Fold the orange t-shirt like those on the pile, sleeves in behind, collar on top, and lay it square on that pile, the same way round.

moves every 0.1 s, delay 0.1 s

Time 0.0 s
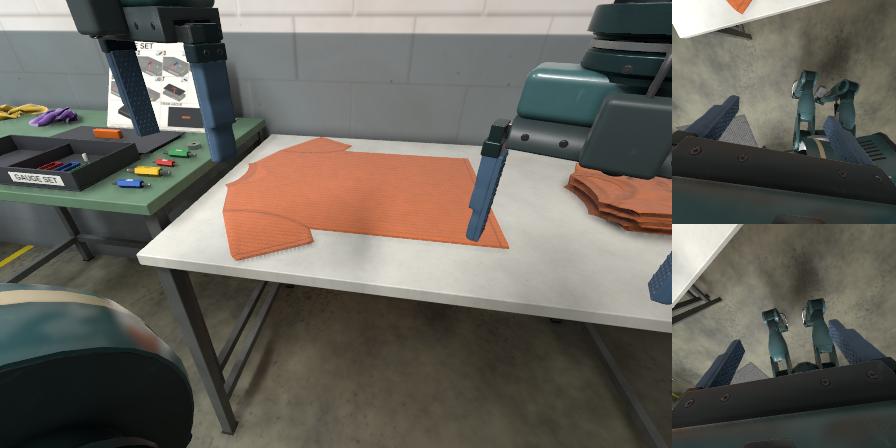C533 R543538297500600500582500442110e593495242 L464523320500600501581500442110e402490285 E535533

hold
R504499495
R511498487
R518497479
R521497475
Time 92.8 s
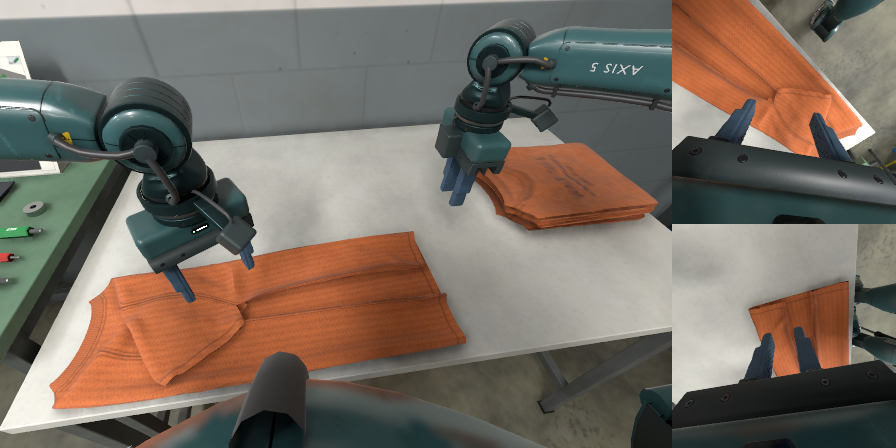C545 R549585350500600500514500401027e605523301 L461585310500600500421500439071e393517283 E491546

R500490500e499486501 L500490500e500487501
hold
hold
R500500500
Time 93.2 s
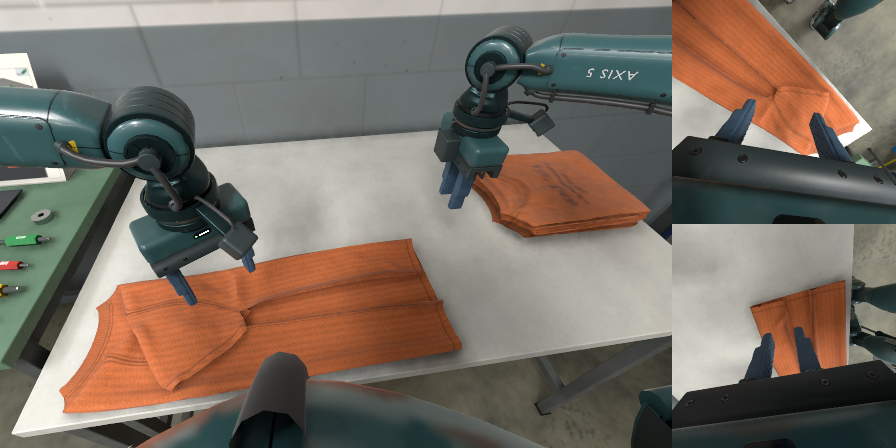C545 R549587350500600500514500401027e605523301 L461587310500600500421500439071e393517284 E491546

hold
hold
B501498500
B506492500
B513484500
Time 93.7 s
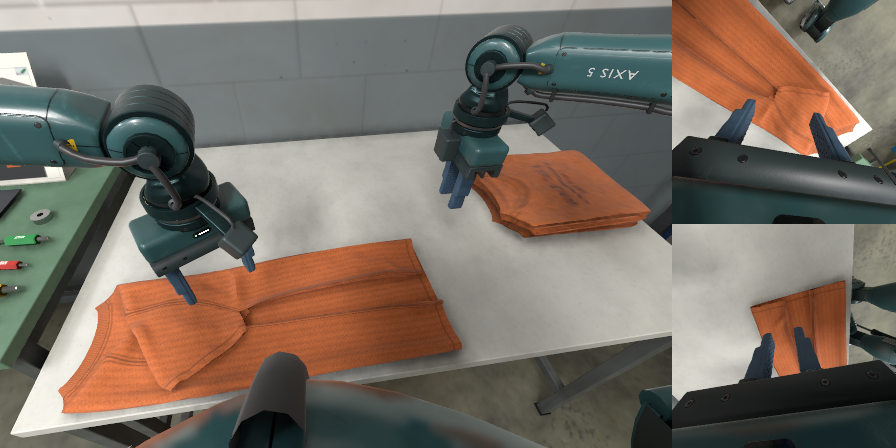C545 R549586350500600500514500401027e605523301 L462586310500600500421500439071e393517284 E491546

B518477500
B521473499
B522472499
B519475500
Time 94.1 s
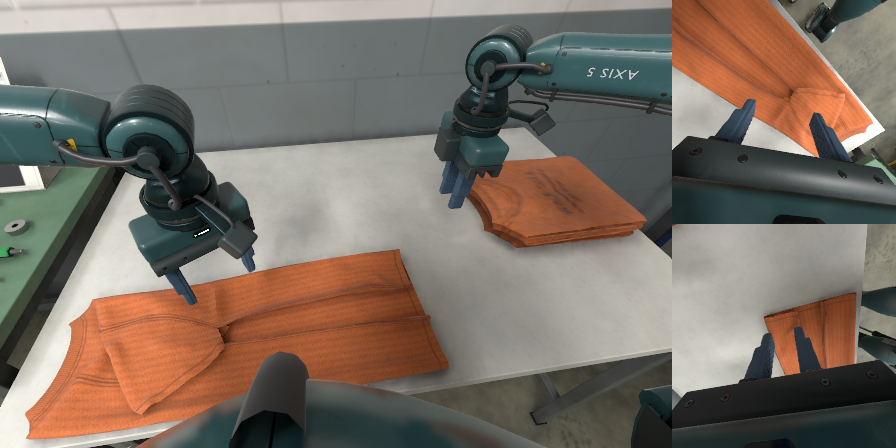C545 R549586350500600500514500401027e604523299 L461586310500600500421500439071e392517282 E491546

B514482500
B507491500
hold
hold
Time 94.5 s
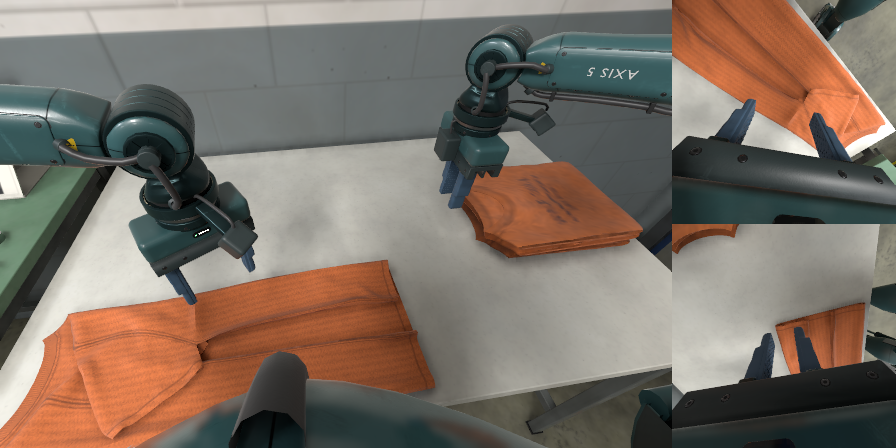C545 R549587350499600500514500401027e605523300 L461586310500600500421500438071e393517283 E491546

hold
hold
hold
hold
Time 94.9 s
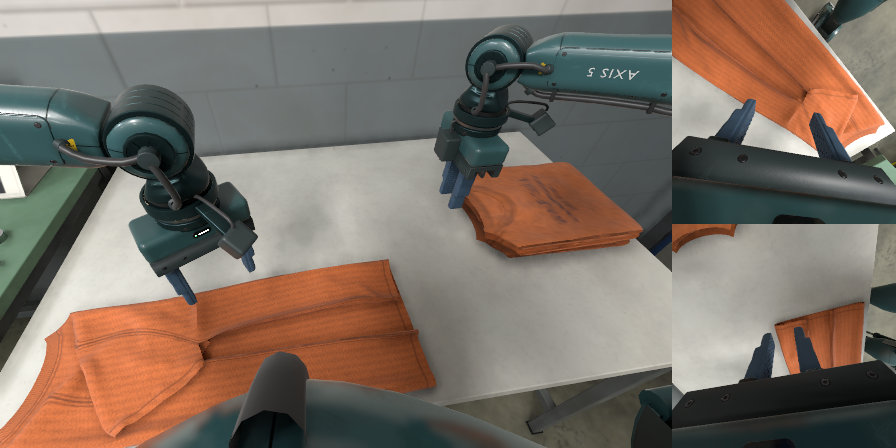C545 R549586350500600500514500401027e605523301 L461586310500600500421500439071e393517284 E491546

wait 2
R497501499499500501500
R492502497498499504500
R487502495498499506500
R483502493497499508500e499500501
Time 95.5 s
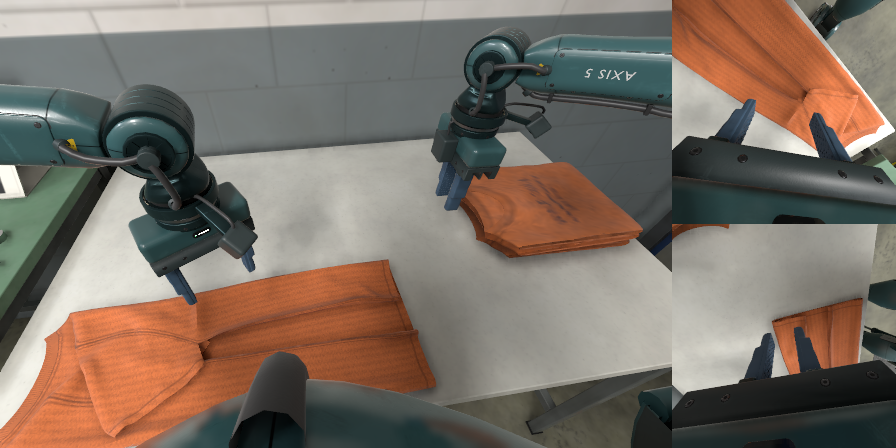C545 R547587349496600498515499401027e605523301 L461586310500600500421500439071e393517284 E491546

R478502491495498511500e499501501
R473502490495498513500e498502502
R469501488494499515500e498502502
R465498487493500518500e499505502
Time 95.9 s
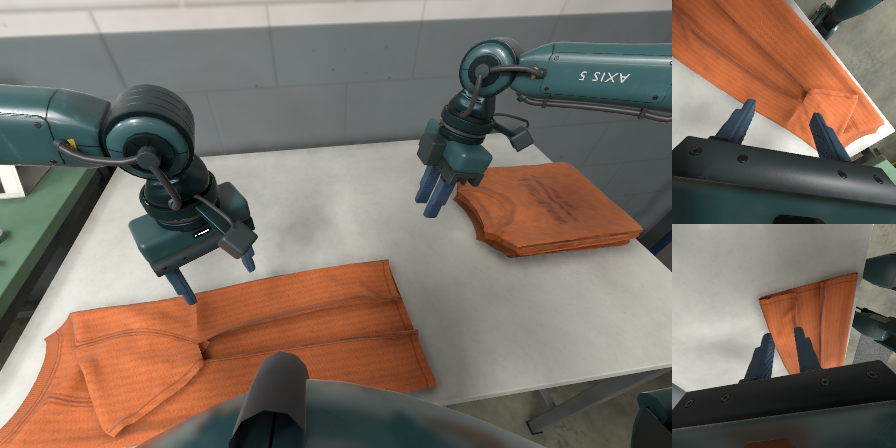C545 R536588345479597491518495402027e605524302 L461586310500600500421500439071e393517284 E491546

R462495487492500520500e498506503
R459492487492501521500e496505504
R457488489492504522500e497504503
R457485491491506523500e499506502
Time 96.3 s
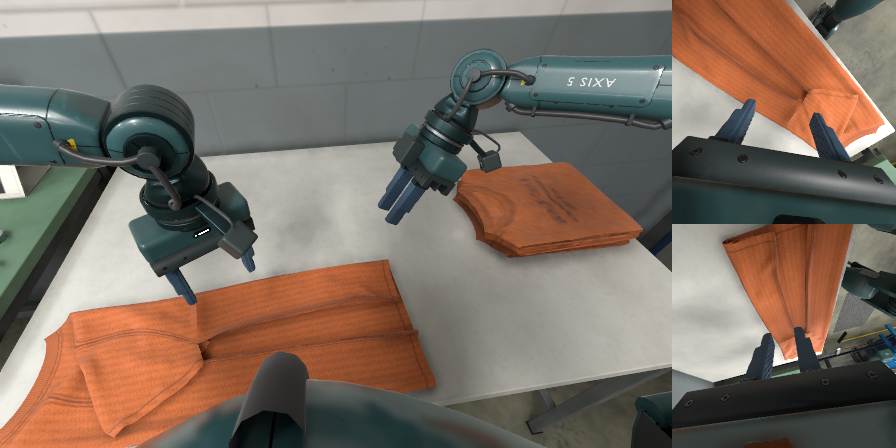C545 R519585340451585481519490402027e603525303 L461586310500600500421500439071e393516284 E491546

R457481495491508525500e499507502
R459478500491510525500e499508502
R462476505490513524500e496508504
R465475511489516523500e496508504
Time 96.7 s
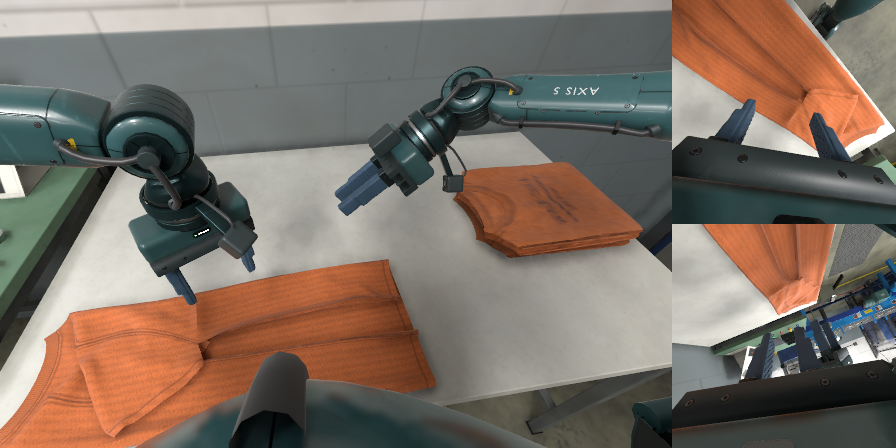C545 R500577338422559481511482402027e602528305 L461586310500600500421500439071e393517284 E491546

R470477518488519521500e496510504
R476481525487521519500e497509503
R482486530486523517500e497511503
R488494533486525513500e497511503 Le500500500
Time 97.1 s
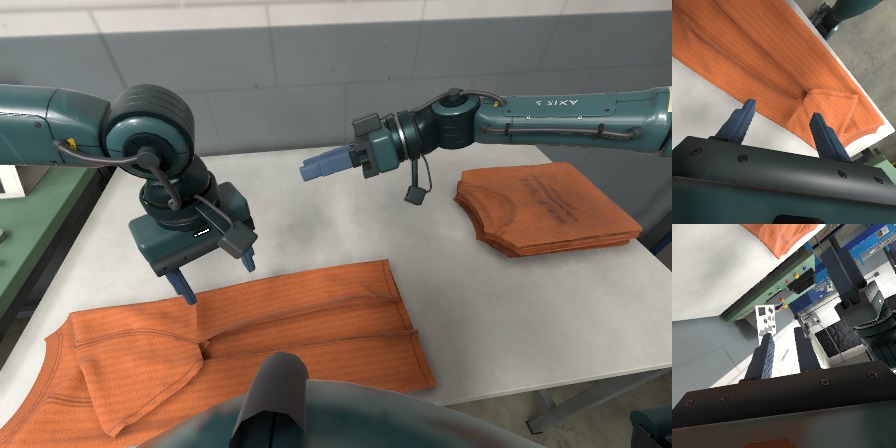C545 R488568347405530498490465407027e600531306 L461586310500600500421500439071e393517284 E491546

R494503536484526509500e496511503
R499511536482526506500e496510503 Le500500500
R503514536482526503500e496509504
R506516533481525501500e495508503 Le500500500
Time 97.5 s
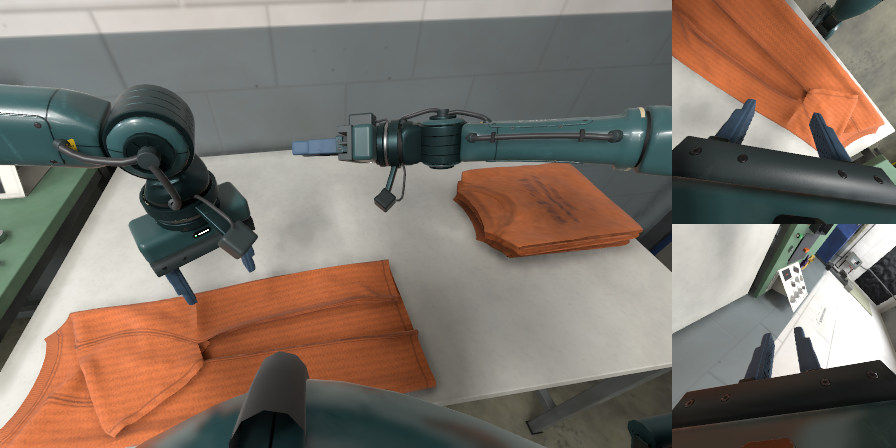C545 R486570363407522529464441428027e598536308 L461586310500600500421500439071e393517284 E491546

R507518528480524499500e494507504
R509523522479521496500e493505504
R512530514478519492500e493505504
R517535507480516486500e495504503
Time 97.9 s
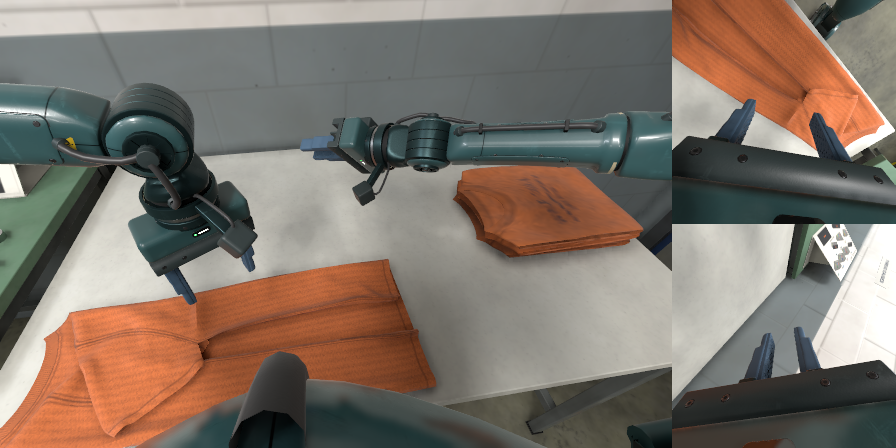C545 R490579374422537550442426465027e596538310 L461586310500600500421500439071e393517284 E491546

R524536501483512482500e498504501
R527534495484508479500e498502501
R527531488484505479500e498501501
R526528480484501479500e498501501
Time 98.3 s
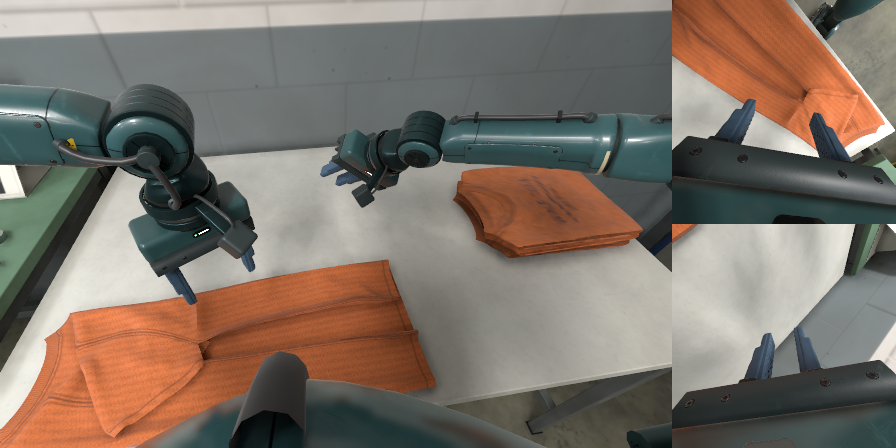C545 R500595373445569547420440495027e594540311 L461586310500600500421500438071e393517284 E491546

R525523476484498481500e498500501
R522518473483496483500e497497502
R520515470483495485500e497498502
R519510470484494486500e498501501
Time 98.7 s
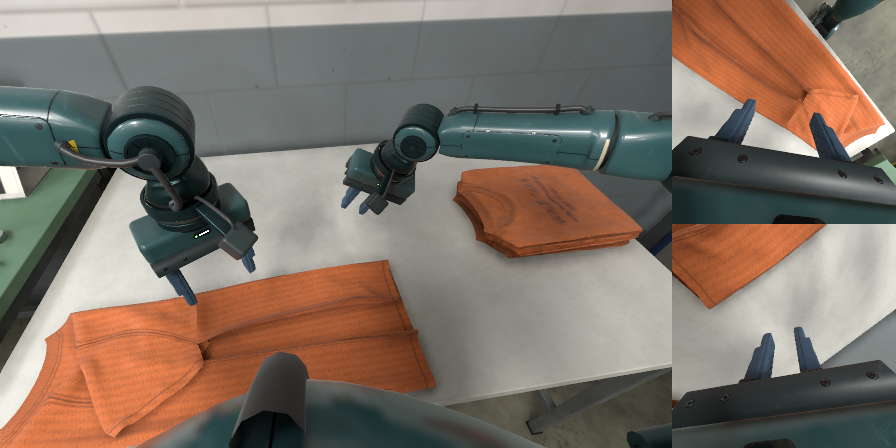C545 R510604362466591525407464504027e593540311 L461586310500600500421500439071e393516284 E491546

R519505472486493488500e498501501
R520503477488492489500e500500500
R522500485492492489500
R524498493496492489500
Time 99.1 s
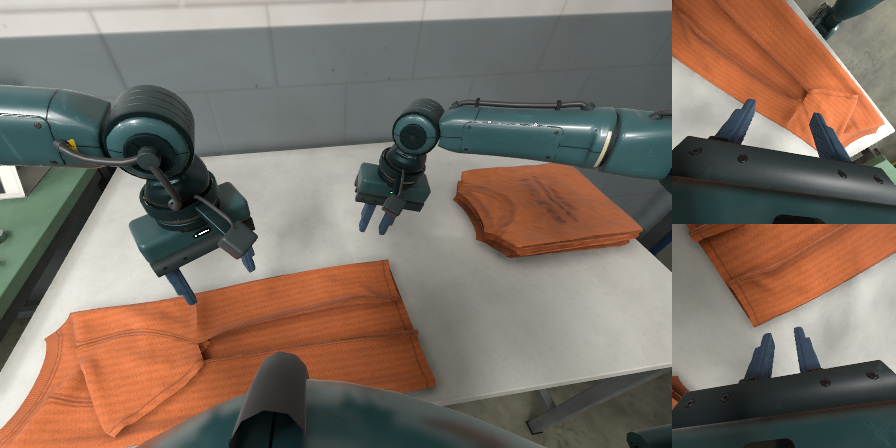C545 R519606350481598503402481499027e593540311 L461586310500600500421500439071e393517284 E491546

R524499498498492489500
R522498501500493490500
R518498502501495492500e503499498
R513498502501496495500e502500499
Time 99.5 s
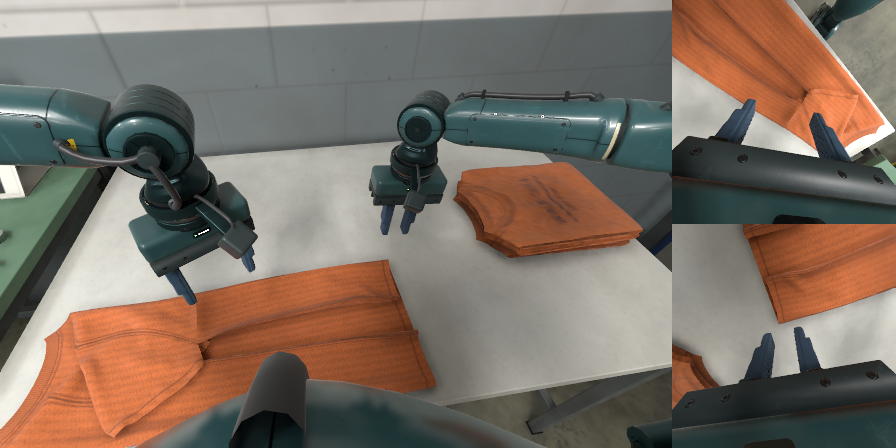C545 R529605350496600500401496488027e594538311 L461586310500600500421500439071e393517284 E491546

R506499501500498497500e500500500
R502500501
hold
R500500500
hold
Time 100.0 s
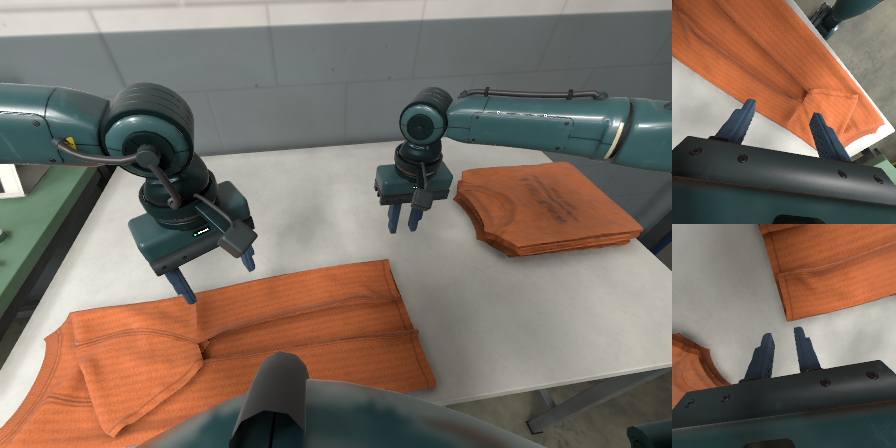C545 R532605350500600500401500486027e594538310 L461586310500600500421500439071e393516284 E491546

R500500500500500500503 L503502500500501500500
R499503500 L514507498500503500500
R498506500500500500503 L526513497500506500497
R498508499 L531515497500507500500
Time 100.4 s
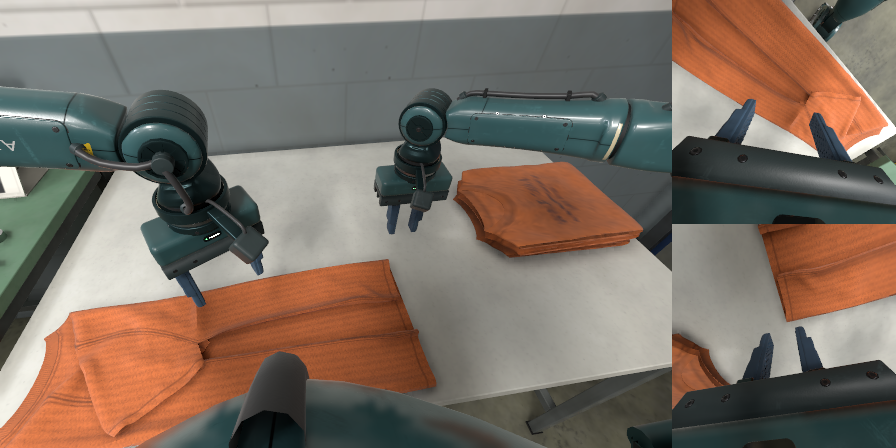C545 R531605350500600500401500486033e594538311 L466588309500600500419500441071e395517286 E491546

R498507499500500500503 L532515497500507500500
R498506499 L531515497500506499500
R498507500 L531515497500506499497
R498507500 L531515497500507500500
